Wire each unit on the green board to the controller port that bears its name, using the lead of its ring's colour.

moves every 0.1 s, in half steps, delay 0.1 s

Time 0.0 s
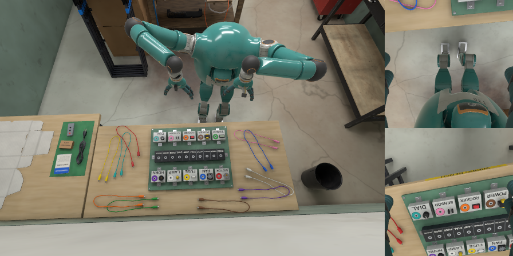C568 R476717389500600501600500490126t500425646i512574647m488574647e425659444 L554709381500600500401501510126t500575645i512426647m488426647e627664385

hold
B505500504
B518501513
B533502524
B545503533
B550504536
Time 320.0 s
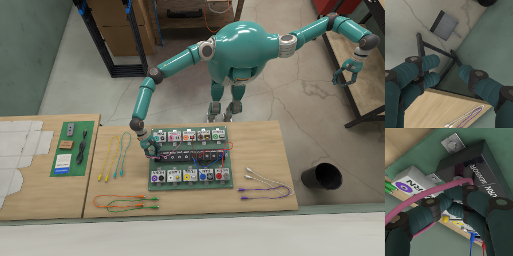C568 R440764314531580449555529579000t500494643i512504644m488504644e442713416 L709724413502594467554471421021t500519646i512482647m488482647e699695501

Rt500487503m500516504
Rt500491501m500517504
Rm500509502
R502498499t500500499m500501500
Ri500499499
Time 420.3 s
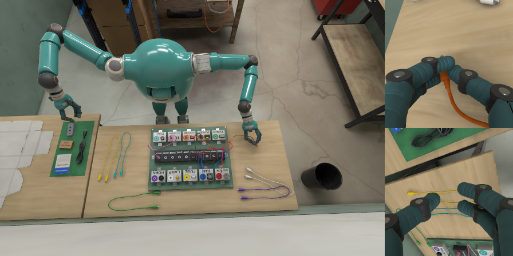C568 R333726358501594467528531591019t500481646i512518647m488518647e321672450 L590771338535558427410544492000t500507644i512499644m488484647e583729453

Le470574504
L497502499500502500500e466572501
Le463572495
L499496498e465562490
L498480501e484528490
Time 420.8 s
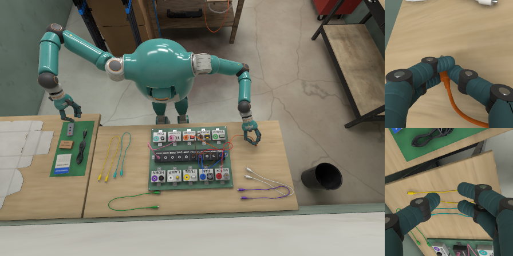C568 R333726358501594467528531591019t500481646i512518647m488518647e321672450 L590771338535558427411544493000t500507644i512499644m488484647e575749454

L496458499503500503500
L482436491512498511500
L465422484523498518500
L446416476533498525500t500492496i500504498m500512496
L433416469541496529500
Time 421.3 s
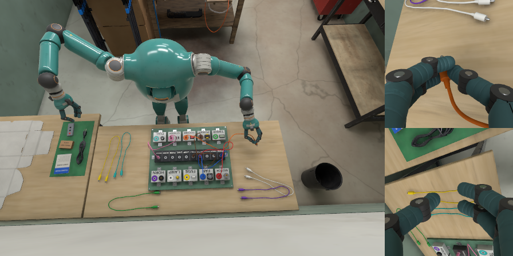C568 R333726358501594467529531591019t500481646i512518647m488518647e321672450 L586758336531567432407538495000t500507644i512499644m488484647e579745444

L429426469543494528500t500490495i500506497m500514495e534378373
L427436469545494527500t500487493i500508496m500516493e521354390
L437456474539494523500t500485492i500510495m500518492e503374413
L449474479530494520500t500484491i500511495m500520492e489420430
L453484480527494518500t500483490i500511494m500520491e483466428
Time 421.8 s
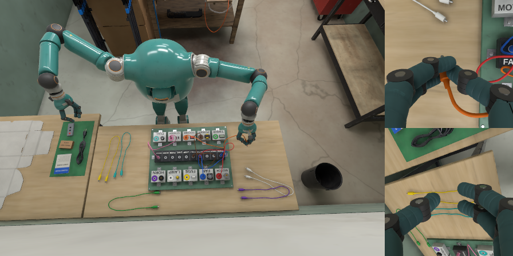C568 R333726358501594467528531591019t500481646i512518647m488518647e320672450 L567741328513593465401514499000t500506643i512500644m488485647e587712413

L453488478527496518500t500485492i500509495m500519492e474504416
L439490469532496521500t500489495i500505497m500515494
L422492462539494523500t500495498i500501499m500511496
L413498459545494523500e431502381
L408500459547492522500e430466397
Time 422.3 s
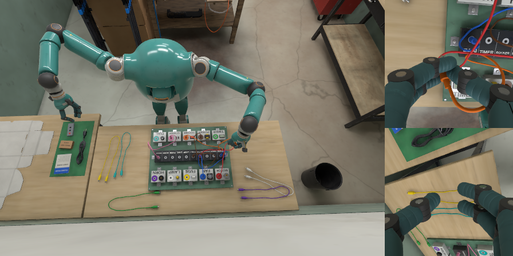C568 R333726358501594467528531591019t500481646i512518647m488518647e320672450 L551739321495600495400495494000t500506643i512500644m488485647e577711387

L407504459547492520500t500493497e426452409
L404516458547492520500t500492496i500504498e414456412
L413530459544492517500t500490495i500505497m500514495e406470419
L439552468536492513500t500493497i500503499m500511496e414498438
L467570482525494511500t500494497i500502499e438516457
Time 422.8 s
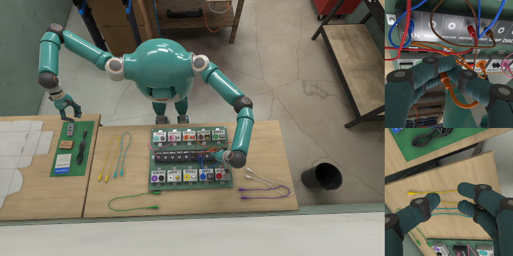C568 R333726358501594467529531591019t500481646i512518647m488518647e321672450 L524743311474589538404480480000t500506643i512500644m488485647e555702361

L489574493515496506500e463518478
L499566498507498502500i500503499e485522492
L499554504e503522501
L493544511
L489524518
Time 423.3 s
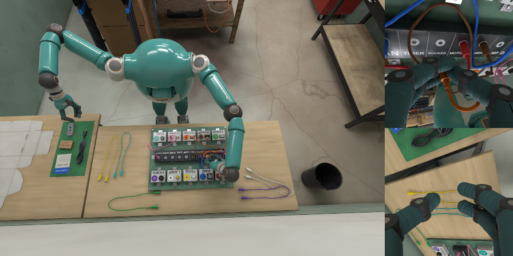C568 R333726358501594467528531591019t500481646i512518647m488518647e321672450 L520760310468581550406478475000t500507643i512499644m488485647e545707354

L487516525
L492506515
hold
L498500501
hold
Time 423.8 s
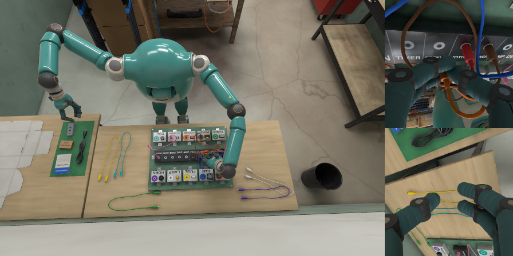C568 R333726358501594467529531591019t500481646i512518647m488518647e321672450 L517764313468581549406478475000t500507643i512500644m488485647e550709357

L500500500
L502502499
L501512497499500496500
L503520497500500494500
L501520497
